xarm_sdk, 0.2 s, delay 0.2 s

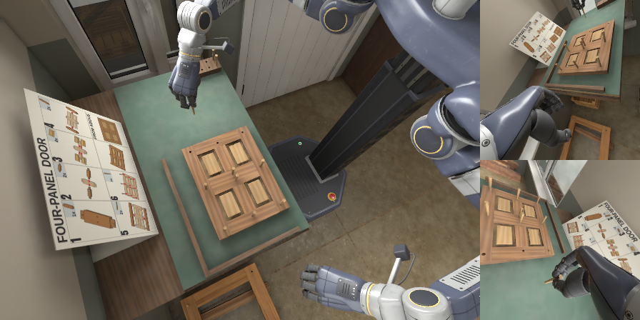R 541 -220 145, -1 0 -100, 67 74 -1, 1, tips 15 38 124, 24 52 125, 6 56 125, -10 41 61, -21 40 55. L 434 384 142, 0 0 -100, -71 70 0, 45, tips 14 -17 125, 21 -78 126, 4 -77 126, -13 -78 122, -28 -80 109. Base. Camera 657 256 825, -23 -32 -92, -90 42 8
right.set_servo_cartesian([541.1, -220.1, 144.9, -179.7, -0.4, 138.1])
right.set_gripper_position(7)
right.move_thumb(15.1, 38.0, 124.1)
right.move_index(23.8, 51.7, 125.1)
right.move_middle(5.9, 55.8, 125.3)
right.move_ring(-9.8, 41.1, 60.9)
right.move_little(-21.3, 40.3, 55.3)
left.set_servo_cartesian([434.1, 383.9, 142.0, 180.0, 0.1, -134.5])
left.set_gripper_position(402)
left.move_thumb(14.4, -16.8, 124.8)
left.move_index(21.1, -77.6, 125.8)
left.move_middle(3.6, -77.0, 125.8)
left.move_ring(-12.8, -78.3, 122.0)
left.move_little(-27.7, -79.6, 109.2)
base.move(0.0, 0.0, 0.0)

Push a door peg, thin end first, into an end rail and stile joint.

right.set_servo_cartesian([592.0, -134.4, 134.6, -180.1, 0.0, 133.5])
right.set_gripper_position(0)
right.move_thumb(15.8, 41.7, 123.1)
right.move_index(23.4, 50.3, 124.6)
right.move_middle(6.7, 54.1, 124.9)
right.move_ring(-9.9, 40.5, 61.3)
right.move_little(-21.0, 40.3, 55.4)
left.set_servo_cartesian([434.2, 384.1, 142.8, 180.0, 0.1, -134.5])
left.set_gripper_position(397)
left.move_thumb(14.4, -16.9, 124.8)
left.move_index(21.1, -77.5, 125.6)
left.move_ring(-12.8, -79.0, 121.9)
left.move_little(-27.7, -79.3, 109.1)
base.move(0.1, 0.0, 0.0)
